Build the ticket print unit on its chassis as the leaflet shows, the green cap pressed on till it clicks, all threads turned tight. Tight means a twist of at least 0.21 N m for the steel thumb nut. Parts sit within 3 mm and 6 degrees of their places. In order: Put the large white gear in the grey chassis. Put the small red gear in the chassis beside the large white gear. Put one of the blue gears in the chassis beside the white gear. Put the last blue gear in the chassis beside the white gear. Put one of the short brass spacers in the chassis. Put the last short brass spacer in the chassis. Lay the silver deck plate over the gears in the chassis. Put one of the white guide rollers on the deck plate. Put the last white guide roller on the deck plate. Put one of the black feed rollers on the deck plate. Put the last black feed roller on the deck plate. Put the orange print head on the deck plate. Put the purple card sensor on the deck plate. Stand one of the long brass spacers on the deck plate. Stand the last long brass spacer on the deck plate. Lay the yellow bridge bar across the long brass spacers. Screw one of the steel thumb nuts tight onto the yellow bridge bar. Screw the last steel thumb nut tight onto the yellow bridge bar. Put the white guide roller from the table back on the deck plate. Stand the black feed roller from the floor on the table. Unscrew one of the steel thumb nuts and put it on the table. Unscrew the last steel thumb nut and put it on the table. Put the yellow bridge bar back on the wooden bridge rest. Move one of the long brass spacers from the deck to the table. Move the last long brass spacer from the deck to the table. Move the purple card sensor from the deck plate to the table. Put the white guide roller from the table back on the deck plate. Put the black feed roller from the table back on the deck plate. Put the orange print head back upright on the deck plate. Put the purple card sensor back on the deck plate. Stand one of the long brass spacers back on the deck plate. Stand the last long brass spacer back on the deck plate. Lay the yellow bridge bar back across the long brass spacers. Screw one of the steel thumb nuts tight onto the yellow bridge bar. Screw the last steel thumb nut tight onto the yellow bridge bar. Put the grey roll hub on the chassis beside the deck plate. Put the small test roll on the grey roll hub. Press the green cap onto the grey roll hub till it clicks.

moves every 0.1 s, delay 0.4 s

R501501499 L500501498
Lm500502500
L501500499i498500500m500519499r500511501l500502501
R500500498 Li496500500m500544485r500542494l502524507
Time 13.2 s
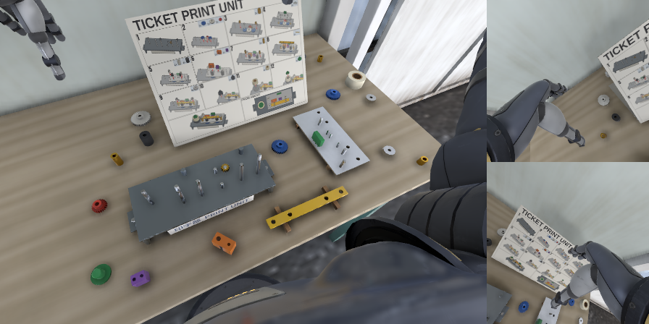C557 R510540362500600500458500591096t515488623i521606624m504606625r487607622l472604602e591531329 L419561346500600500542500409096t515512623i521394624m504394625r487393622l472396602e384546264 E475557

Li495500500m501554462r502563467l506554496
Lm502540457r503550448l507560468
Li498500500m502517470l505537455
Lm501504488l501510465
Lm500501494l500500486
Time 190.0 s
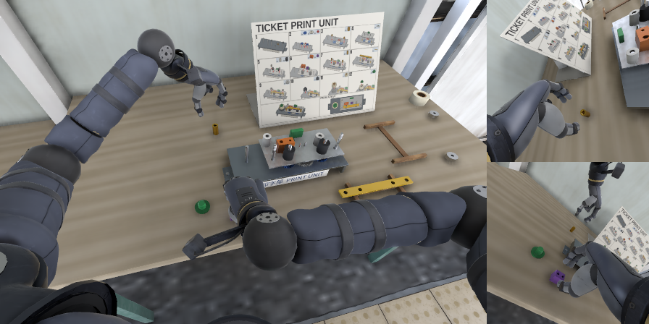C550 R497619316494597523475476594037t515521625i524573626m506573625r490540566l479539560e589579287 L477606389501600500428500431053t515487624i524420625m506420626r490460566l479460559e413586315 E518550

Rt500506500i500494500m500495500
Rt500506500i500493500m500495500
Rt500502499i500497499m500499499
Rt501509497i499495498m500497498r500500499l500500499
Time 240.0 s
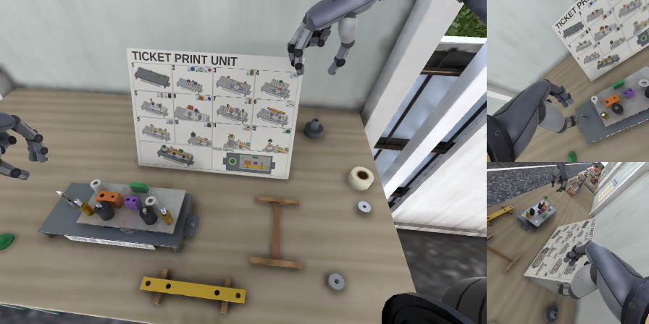C550 R535558359500600500401500510045t515517624i523576625m507576625r490541566l479539560e612540306 L406580316500600499493499400023t515472624i524435625m506434625r490460566l478461559e365569231 E486550

B500500467
B499500478
L499501497 B497500491
R499500498 L499500496 B489500504
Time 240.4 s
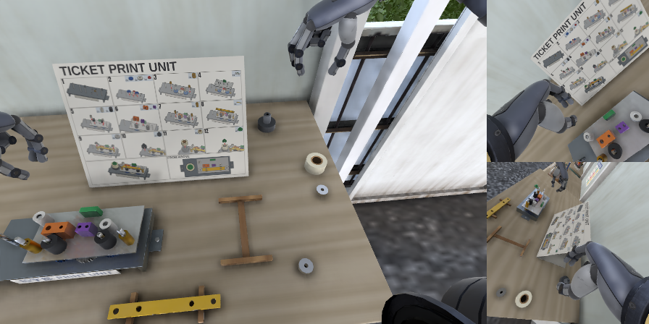C550 R535558359500600500401500510045t515517624i523576625m507576625r490541566l479539560e611540306 L406580316500600499493499400023t515472624i524435625m506434625r490460566l479461559e365570231 E486550

B476500516
B462499527
R500498493 B451498535
L500499493 B444498539
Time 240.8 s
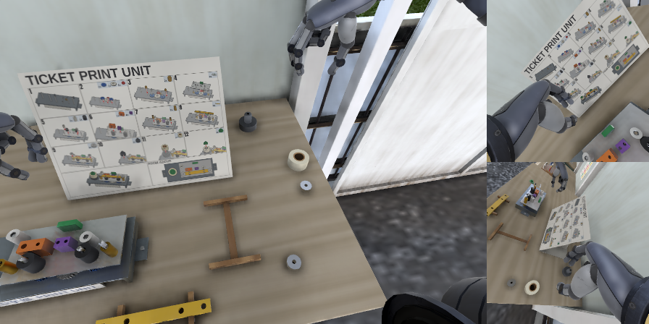C550 R535558359500600500401500510045t515517624i523576625m507576625r490541566l479539560e611540306 L405581316500600499493499400023t515472624i524435625m506434625r490460566l478461559e365569230 E486550

L500500496 B441498539
R501501499 B442498539
B448498535
B457498528
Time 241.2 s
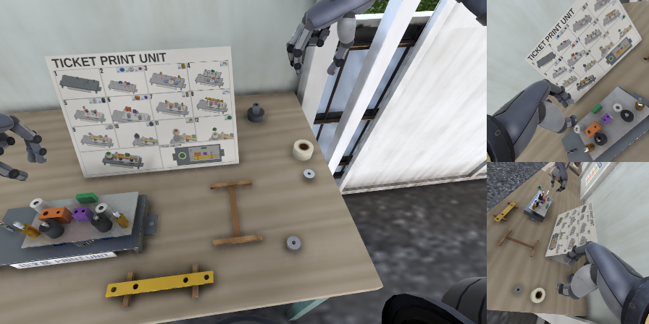C550 R535558359500600499401500510045t515517624i523576625m507576625r490541566l479539560e611540306 L405581316500600499493499400023t515472624i524435625m506434625r490460566l478461559e365569229 E486550

B470499519
B485499508
R491506512 L491509512499500499500
hold
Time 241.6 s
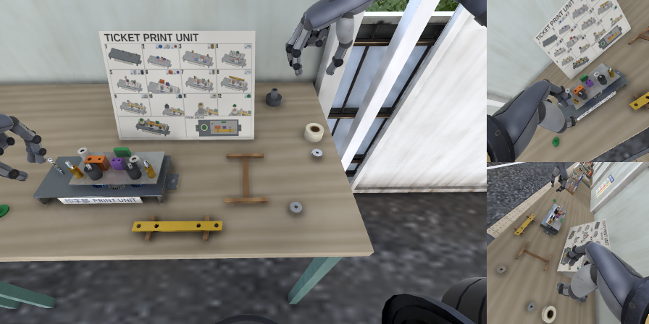C550 R534558359500600500400500510045t515517624i523576625m507576625r490541566l479539560e610541307 L405580316500600500493500400023t515472624i524435625m506434625r490460566l478461559e365570227 E486550

hold
hold
hold
hold
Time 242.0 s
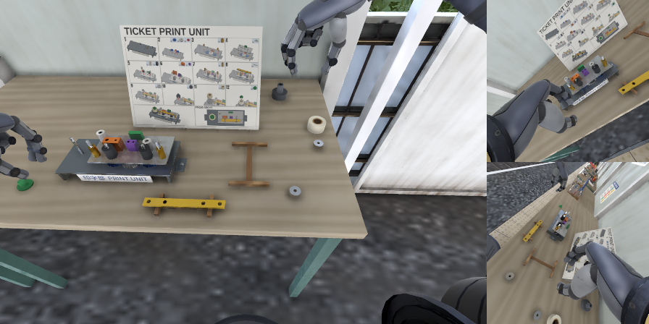C549 R532557363500600501400500510045t515517624i523576625m507576625r490541566l479539560e607541315 L403580319500600501493501400023t515472624i524435625m506434625r490460566l478461559e363571237 E486550

hold
hold
hold
R501502501 L505494501t500502500i500498500m500499500 B500500500
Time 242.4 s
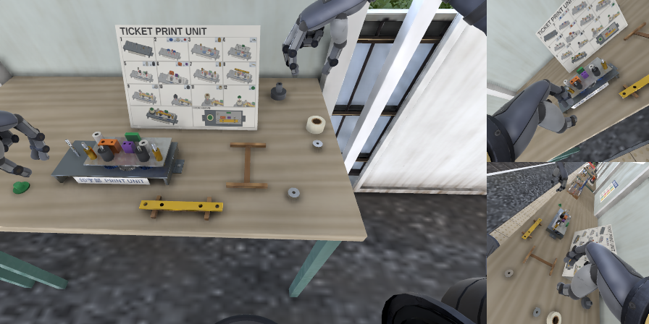C550 R532559362499600499401499510045t515517624i523576625m507576625r490541566l479539560e604541312 L402580319499600500493500400023t515472624i524435625m506434625r490460566l479461559e360571234 E486550

L511490504t500509500i500491500m500491500
R499503504 L523498505i500491500
L535510505m500494500
L543519504500499500500
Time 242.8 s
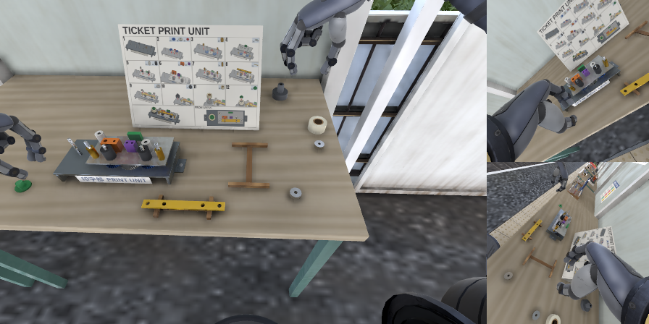C550 R532558362500600500400500510045t515517624i523576625m507576625r490541566l479539560e606540313 L402581319500600500493500400023t515472624i524435625m506434625r490460566l478461559e363570234 E486550

L544524503
L544527503
L544528504
L544528504
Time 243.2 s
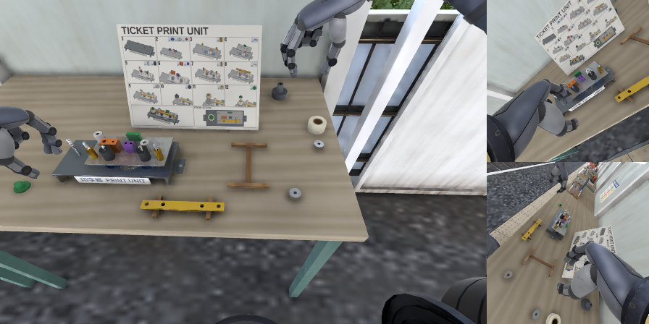C550 R532558362500600500401500510045t515517624i523576625m507576625r490541566l479539560e605540312 L409579319500600500493500400039t515480624i524426625m506426625r490460566l478461559e364572241 E486550

L544527504500499500500
L544528504
L542530504
L536533504
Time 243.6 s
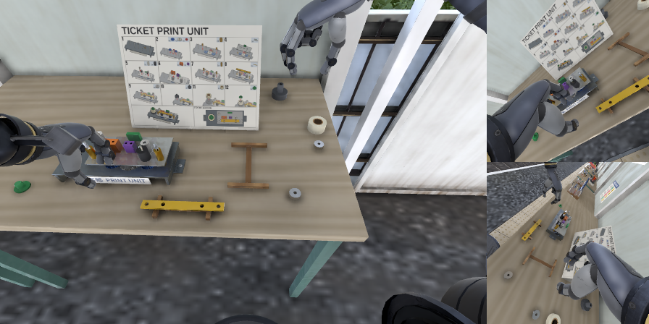C550 R531558362500600500401500510045t515517624i523576625m507576625r490541566l479539560e605540313 L431590321500600500494500400041t515481624i524425625m506425625r490460566l478461559e371580254 E486550

L530534504500499500500
L522536503
L515536501500500499500
L507530500
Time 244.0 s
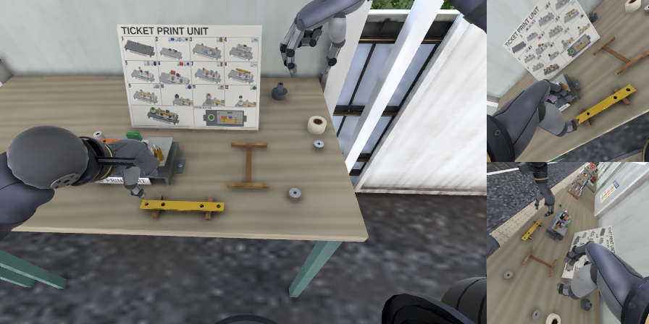C550 R531558362500600500401500510045t515517624i523576625m507576625r490541566l479539560e605540312 L450601323499600500495500400041t515481624i524425625m506425625r490460566l478461559e382589266 E486550

L501522501
L498513501
hold
L499501501
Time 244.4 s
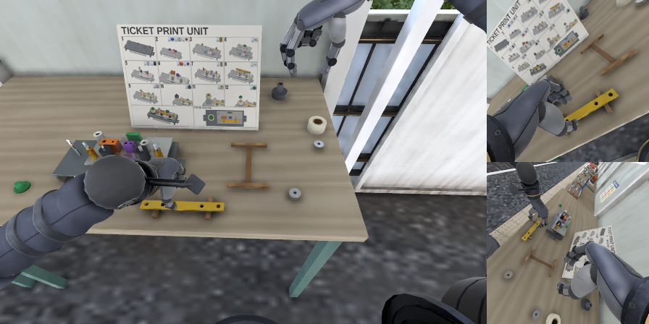C550 R531558362500600500401500510045t515517624i523576625m507576625r490541566l479539560e605540312 L461616324499600500496500400041t515481624i524425625m506425625r490460566l479461559e389598268 E486550

hold
hold
hold
L498502502
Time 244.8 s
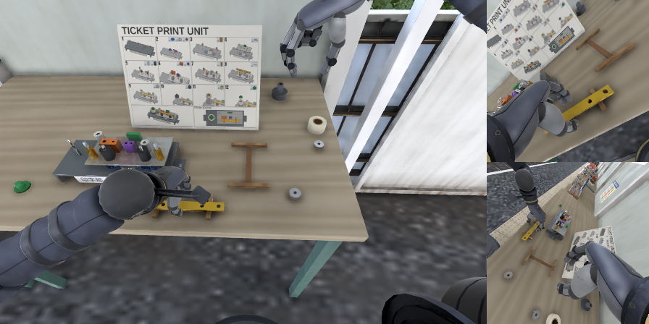C550 R531558362500600500401500510045t515517624i523576625m507576625r490541566l479539560e605540313 L462621324500600500496500400041t515481624i524425625m506425625r490460566l479461559e390600266 E486550

L497502503
L497502503
hold
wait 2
L499507500t500494500i500505500m500505500e504500505
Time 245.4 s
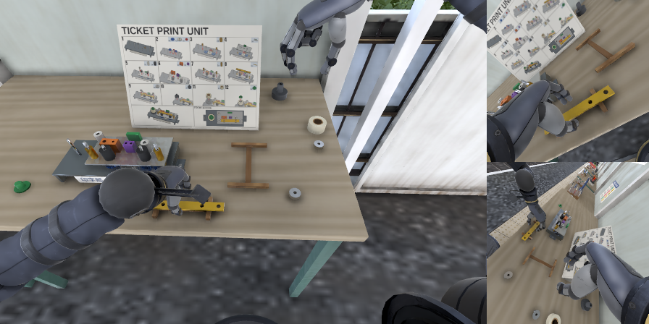C550 R531558362500600500401500510045t515517624i523576625m507576625r490541566l479539560e605540313 L462621324500600500496500400041t515481624i524425625m506425625r490460566l478461559e390600266 E486550

L499512499
L498513499i500505500m500505500
L499512500t500496500i500505500m500505500
L499508500t500496500i500505500m500505500
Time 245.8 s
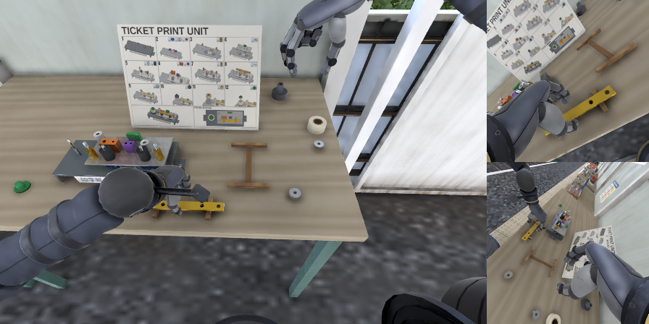C550 R531558362500600500401500510045t515517624i523576625m507576625r490541566l479539560e605540312 L462621324500600500496500400041t515481624i524425625m506425625r490460566l479461559e389600266 E486550

Lt500496500i500505500m500505500
L498502501t500496500i500505500m500505500
Lt500495500i500505500m500505500
Lt499500500m500501500
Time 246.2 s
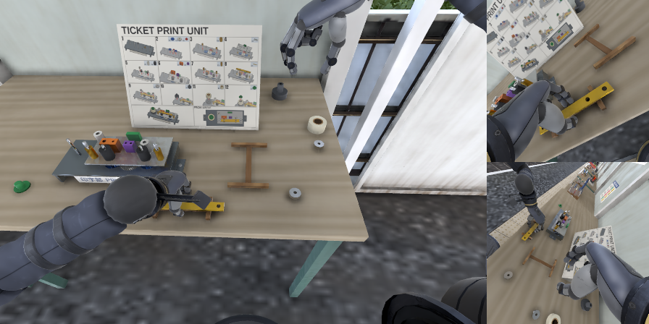C550 R531558362500600500401500510045t515517624i523576625m507576625r490541566l479539560e605540313 L462626324500600500496500400027t515474624i524432625m506432625r490460566l479461559e389601264 E486550

Lt500494498i499503499m500502499
Lt501487496i499505498m500505498r500500497l501500498
Lt502481494i499507497m499507497
Lt502483495r500500497l501499497
Li499509497m499508496r500500497
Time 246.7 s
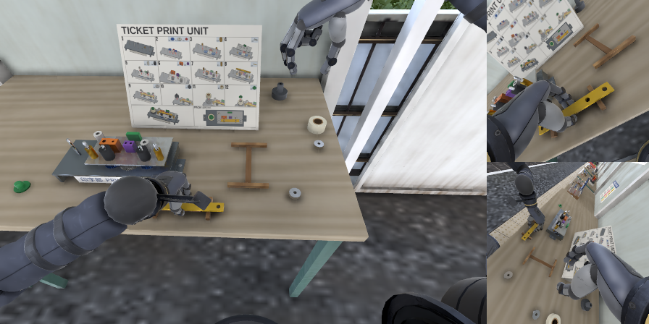C550 R531558362500600500401500510045t515517624i523576625m507576625r490541566l479539560e605540313 L462626324500600500496500400019t515471625i524437626m506437626r490460566l479461559e389601264 E486550

Lr500500497l501500497
L499500501m500508497r500500497l500500498
L499493501
L498483502t501483495r500499497l500500498
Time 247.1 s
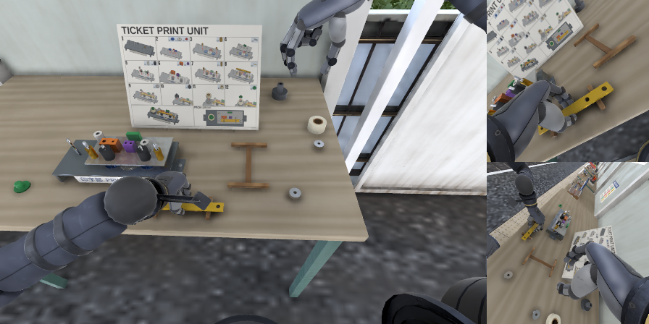C550 R531558362500600500401500510045t515517624i523576625m507576625r490541566l479539560e605540313 L462626324500600500496500400017t515469624i524437625m506437625r490460563l479461557e389601264 E486550

L493472505
L488465509
L479464516r499499498l500499499
L471468522
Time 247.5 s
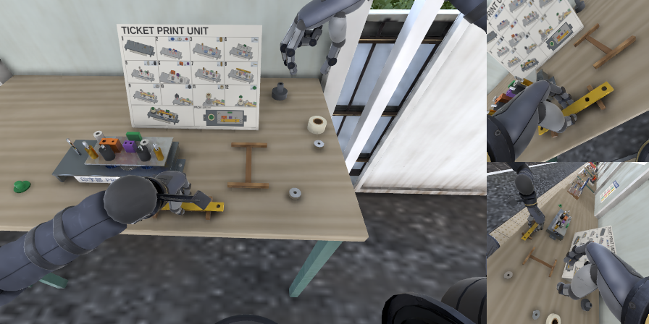C550 R531558362500600500401500510045t515517624i523576625m507576625r490541566l479539560e605540313 L462626324500600500496500400017t515470624i524438625m506438625r490460560l479460554e389600265 E486550

L466474526
L464479528r500498499l500499499
L462481529500499500500e491480504
L462482529
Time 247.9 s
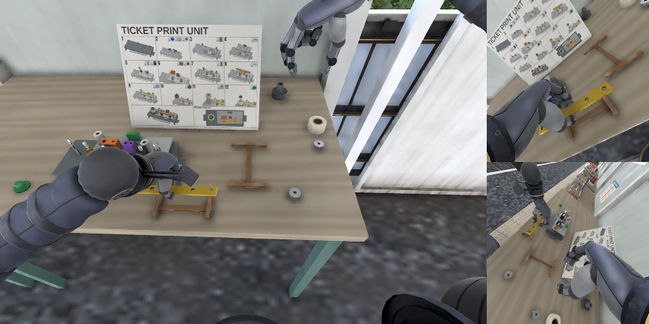C550 R531558362500600500401500510045t515517624i523576625m507576625r490541566l479539560e605540313 L458612327500600500496500400017t515470624i524438625m506438625r490459558l479461553e387594269 E486550

L462484529
L463487529
L466493527
L472501522
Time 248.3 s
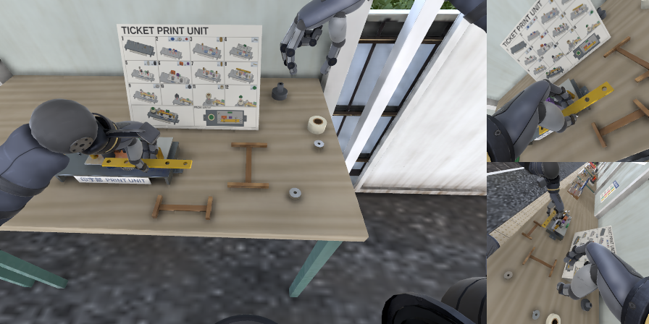C550 R531558362500600500401500510045t515517624i523576625m507576625r490541566l479539560e605540312 L442600339500600500496500400017t515470624i524438625m506438625r490457556l478459551e382586269 E486550

L482509514
L491514507
L496511502
hold
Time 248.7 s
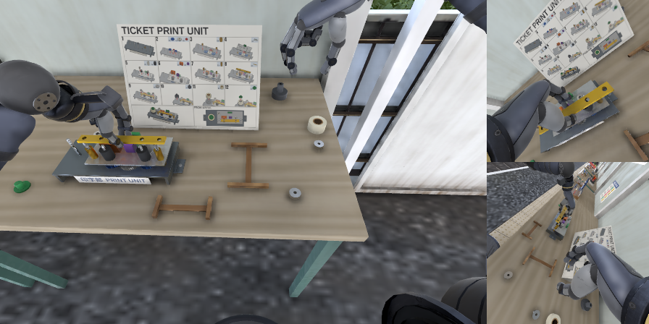C550 R531558362500600500401500510045t515517624i523576625m507576625r490541566l479539560e605540312 L427594351500600500496500400017t515470624i524438625m506438625r490457556l478459551e379581269 E486550

hold
L499502501
hold
hold
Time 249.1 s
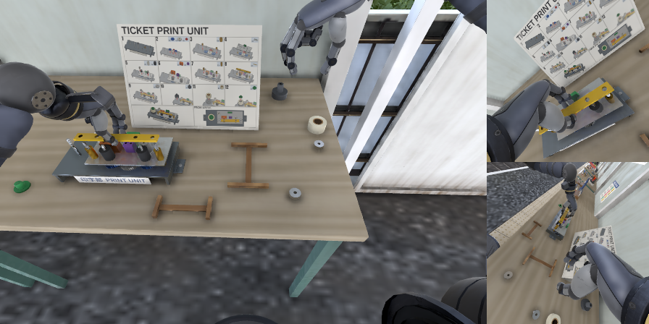C550 R531558362500600500401500510045t515517624i523576625m507576625r490541566l479539560e605540312 L423597354500600500497500400017t515470624i524438625m506438625r490457556l478459551e379582268 E486550

hold
L500502500
hold
L499502501
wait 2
L498505500
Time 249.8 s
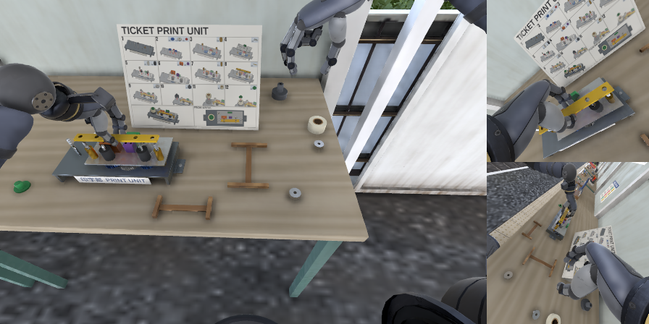C550 R531558362500600500401500510045t515517624i523576625m507576625r490541566l479539560e605540312 L423598354500600500497500400017t515470624i524438625m506438625r490457556l478459551e379582268 E486550

L498508500500499501500
L498509500
L499508501
L499507501
L498507501
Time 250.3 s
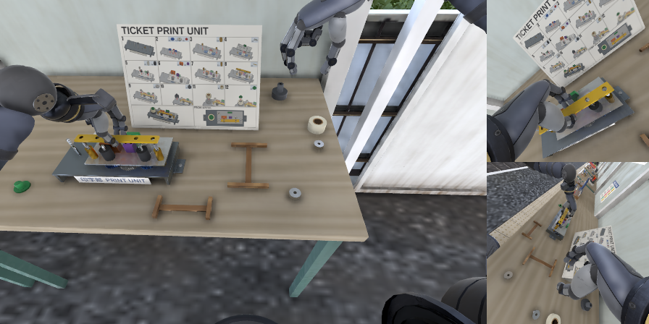C550 R531558362500600500401500510045t515517624i523576625m507576625r490541566l479539560e605540312 L422599354500600500497500400017t515470624i524438625m506438625r490457556l478459551e379582268 E486550

L498507500
L498508500
L499508501
L499508501t503483495
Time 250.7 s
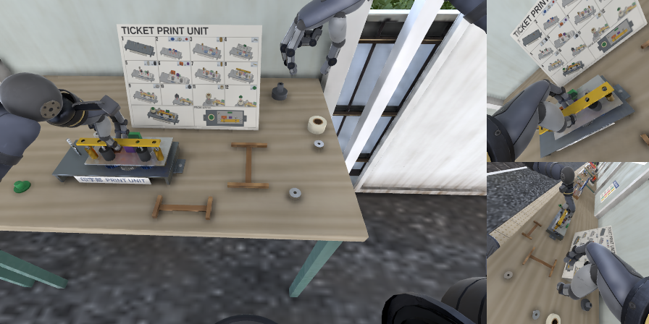C550 R531558362500600500401500510045t515517624i523576625m507576625r490541566l479539560e605540312 L423601354499600500498500400017t515470624i524438625m506438625r490457556l478459551e379583267 E486550

L499508501
L499508501
L498506501
hold
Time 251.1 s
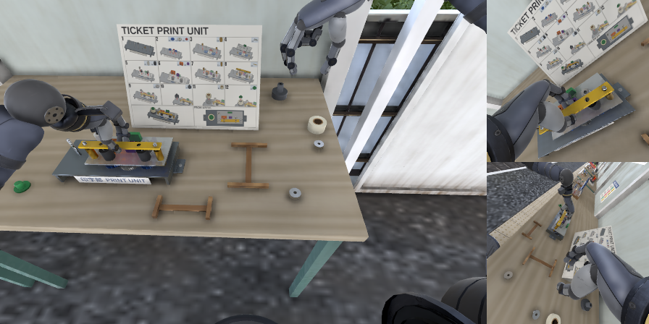C550 R531558362500600500401500510045t515517624i523576625m507576625r490541566l479539560e605540313 L422604354499600500498500400017t515470624i524438625m506438625r490457556l478459551e379584266 E486550

hold
hold
Lt501491498i499505499m500504499
L499501500t501500500i500501500m500501500
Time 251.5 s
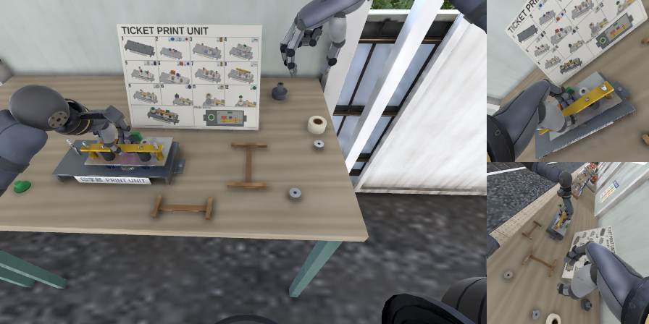C550 R531558362500600500401500510045t515517624i523576625m507576625r490541566l479539560e605540312 L422606354499600500497500400017t516470624i524438625m506438625r490457556l478459551e379585266 E486550

Lt500501500i500498500m500499500
L499501501t500502500i500497500m500497500
Lt500503500i500496500m500496500
Lt500504500i500496500m500495500r500501502l500501501
Li500497500r500503503l500501504
Li500498500r500501505l500501503
L499501501t499503500i500497500m500497500r500501504l501501505
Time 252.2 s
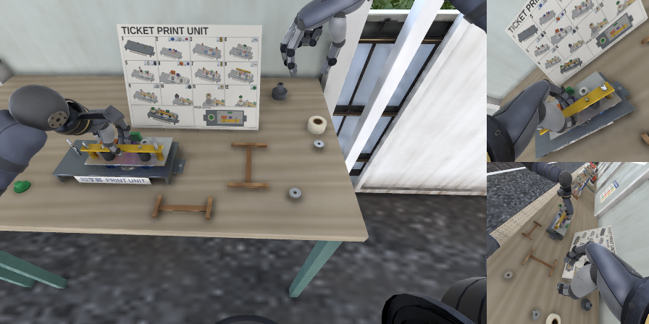C550 R531558362500600500401500510045t515517624i523576625m507576625r490541566l479539560e605540312 L422606354499600500498500400021t516472625i524436625m506436625r490457556l478459551e379585266 E486550

L499493501t499509500i500490500m500490500l501501504
L500482500r500500502l501501504
L506470499t500506500r500500502
L516464497500501500500r500500502
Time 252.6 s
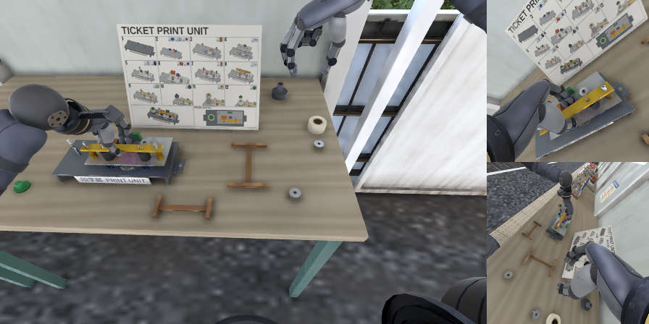C550 R531558362500600500401500510045t515517624i523576625m507576625r490541566l479539560e605540312 L422606354499600500498500400030t516476625i524432625m506431625r490459559l478460554e379585266 E486550

L531473495500503500500r500500502
L543488493500504500500r500500502
L549503492500505500500r500500502e520500522
L549512491500506500500
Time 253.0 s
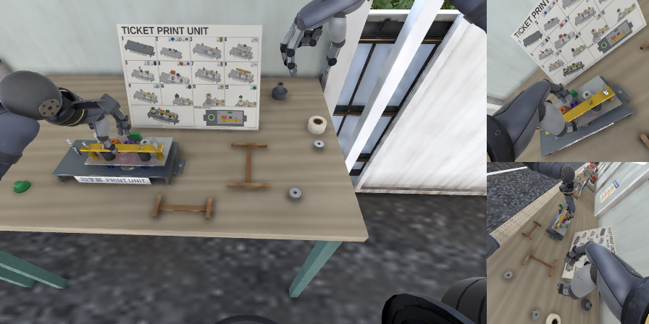C550 R531558362500600500401500510045t515517624i523576625m507576625r490541566l479539560e605540312 L424598354499600500498500400047t515484625i524422625m506422626r490459563l479461559e380582268 E486550

L549516491499507500500
L549516490499507499500
L549516491500507499500
L549516491500507499500
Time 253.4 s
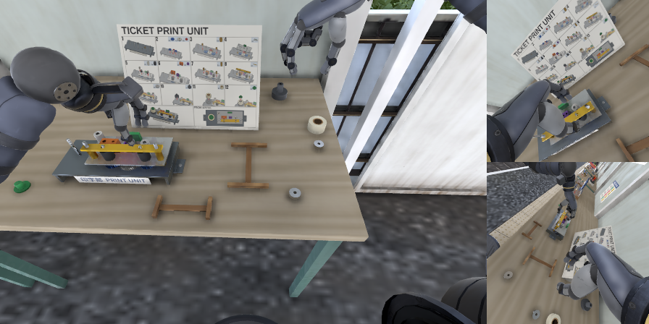C550 R531558362500600500401500510045t515517624i523576625m507576625r490541566l479539560e605540312 L441591351499600501492501400049t515485625i524422625m506421626r490459565l479461559e385580277 E486550

L550516491500507499500
L549516491500507500500
L549516491500507500500
L549516491500507499500
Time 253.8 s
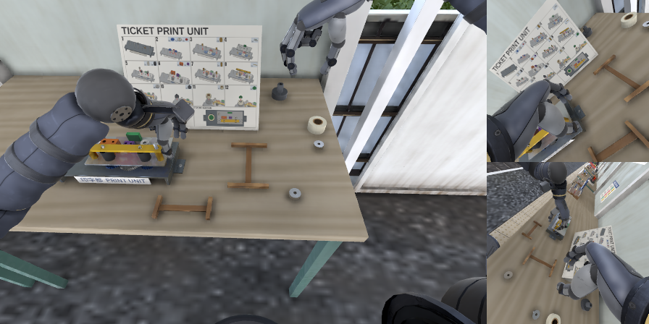C550 R531558362500600500401500510045t515517624i523576625m507576625r490541566l479539560e605540312 L462597347499600500482500402049t515485625i524422625m506421626r490459566l479461559e395585283 E486550

L549516491500507499500e538503515
L549515491500507500500
L549515491500507500500
L549515491500507499500
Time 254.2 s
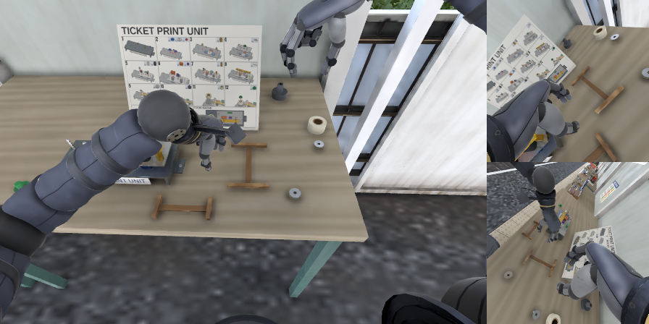C550 R531558362500600500401500510045t515517624i523576625m507576625r490541566l479539560e605540312 L484603343499600500472500404049t515485625i524422625m506421626r490459566l479461559e408589289 E486550

L549516491500506499500e537489513
L546517491500504499500e533476517
L539518493500502500500e530474515
L531519495e527478511
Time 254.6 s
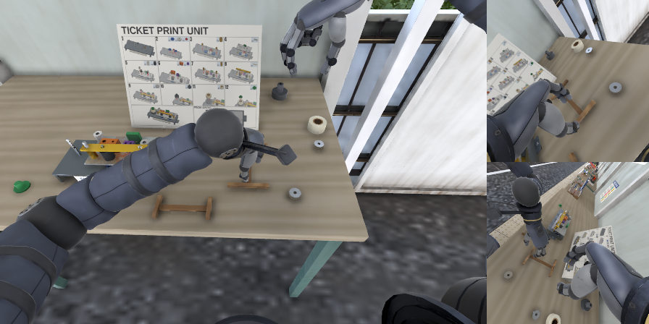C550 R531558362500600500401500510045t515517624i523576625m507576625r490541566l479539560e605540312 L503608339499600500463500407049t515485625i524422625m506421626r490459566l479461559e422590294 E486550

L519518497500501499500e521483508
L509517498e513494503
L502511500
hold
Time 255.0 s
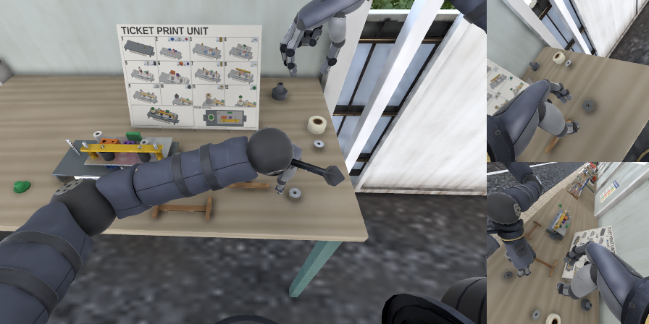C550 R531558362500600500401500510045t515517624i523576625m507576625r490541566l479539560e605540312 L526616335499600500456500410049t515485625i524422625m506421626r490459566l479461559e434584299 E486550

hold
hold
L499501500
hold
